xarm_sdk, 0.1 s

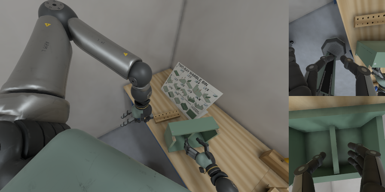R 421 -145 113, 73 57 -37, -61 79 3, 58, tips 0 -39 145, 23 37 147, 0 37 147, -23 37 147. L 351 155 259, 0 0 -100, 50 -86 -1, 16, tips 0 18 145, 23 -103 129, 0 -16 147, -23 -102 129. Base. Camera 123 32 776, 58 28 -77, 43 -90 0
right.set_servo_cartesian([421.2, -144.7, 112.5, 175.2, 68.1, -146.9])
right.set_gripper_position(391)
right.move_thumb(0.0, -38.6, 144.8)
right.move_index(23.0, 37.0, 146.7)
right.move_middle(0.0, 37.0, 146.7)
right.move_ring(-23.0, 37.1, 146.7)
left.set_servo_cartesian([350.9, 154.8, 258.8, -179.6, 0.1, 30.3])
left.set_gripper_position(109)
left.move_thumb(0.0, 18.1, 145.3)
left.move_index(23.0, -102.6, 128.8)
left.move_middle(0.0, -15.7, 146.6)
left.move_ring(-23.0, -102.4, 129.4)
base.move(0.0, 0.0, 0.0)

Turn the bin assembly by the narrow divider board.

right.set_servo_cartesian([422.0, -144.1, 112.2, 174.5, 68.1, -147.8])
right.set_gripper_position(328)
right.move_thumb(0.0, -33.6, 144.8)
right.move_index(23.0, 32.0, 146.7)
right.move_middle(0.0, 32.0, 146.7)
right.move_ring(-23.0, 32.1, 146.7)
left.set_servo_cartesian([351.1, 154.9, 258.8, -179.7, 0.1, 30.3])
left.set_gripper_position(108)
left.move_thumb(0.0, 18.3, 145.5)
left.move_index(23.0, -102.3, 129.6)
left.move_middle(0.0, -15.3, 146.6)
left.move_ring(-23.0, -101.9, 129.5)
base.move(0.1, 0.1, 0.0)
